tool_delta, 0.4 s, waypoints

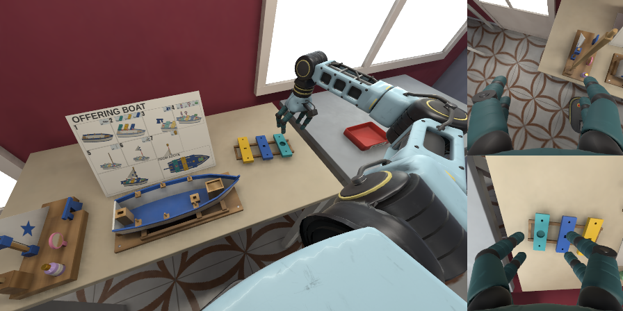R 217 454 534, -2 100 0, -96 -2 -29, 62, tips 19 -39 131, 19 40 131, -19 40 131, -19 -40 131. L -568 262 -59, -37 89 28, 78 13 61, 112, tips 19 66 131, 19 -66 131, -19 -66 131, -19 66 131. Base. Camera 617, 0 76 65, 100 0 0

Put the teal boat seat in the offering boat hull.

R469486598502500515495t500502500i500498500m500498500r500502500 L500500500 B500500500
